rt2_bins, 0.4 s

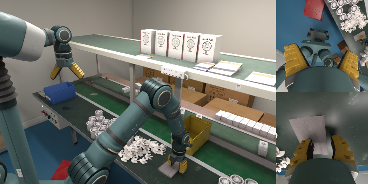R 320 -559 27, 1 1 -100, -71 -71 -2, 45. L 392 -34 497, 0 0 -100, 0 -100 0, 87. Camera -443 -348 796, 91 -1 -40, -1 -100 0

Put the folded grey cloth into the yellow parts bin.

0 128 128 120 128 128 126 126 128 128 128 128 128 128 1
